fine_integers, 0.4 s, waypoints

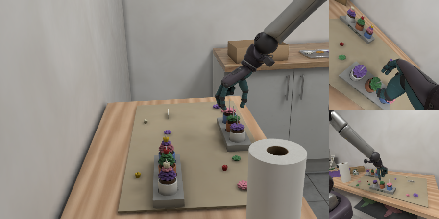R 482 -39 128, 0 0 -100, 98 18 0, 50, tips 15 15 124, 24 80 125, 7 80 125, -10 40 66, -22 39 59. Base. Camera 623 1150 575, 8 -93 -36, -100 -6 -5
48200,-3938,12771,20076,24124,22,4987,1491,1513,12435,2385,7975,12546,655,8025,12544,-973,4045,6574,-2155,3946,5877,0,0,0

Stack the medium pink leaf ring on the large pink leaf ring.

48268,2296,16911,20282,23945,24,4059,1490,2281,12336,2381,7558,12449,653,7605,12444,-970,3995,6454,-2146,3940,5818,-24,-1,0
